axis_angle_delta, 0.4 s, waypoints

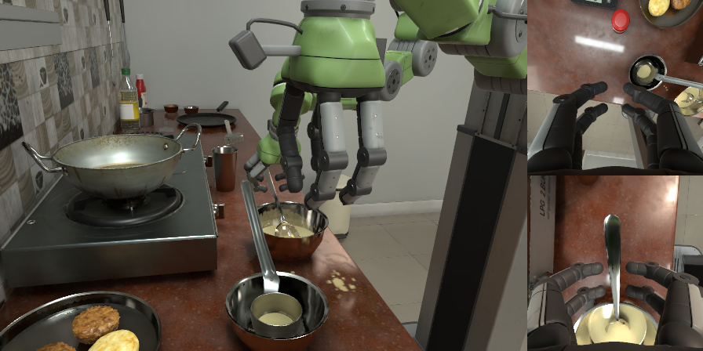R 480 -48 95, 6 -37 -93, -100 -8 -3, 27, tips 18 -22 130, 18 21 130, -18 22 130, -18 -22 131. L 549 454 300, 0 0 -100, 17 -99 0, 21, tips 18 18 146, 18 -19 147, -18 -19 147, -18 19 147. Camera 675 779 434, -20 -92 -35, -98 20 3

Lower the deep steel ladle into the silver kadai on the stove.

right position: -0.9 5.1 6.1; rotation: 0.00 -0.91 0.42 19.4; gripper: 2.7; thumb: 0.0 0.0 0.0; index: 0.0 0.0 0.0; middle: 0.0 0.0 0.0; ring: 0.0 0.0 0.0
left position: 0.0 0.0 0.0; gripper: 2.1; thumb: 0.0 0.0 0.0; index: 0.0 0.0 0.0; middle: 0.0 0.0 0.0; ring: 0.0 0.0 0.0
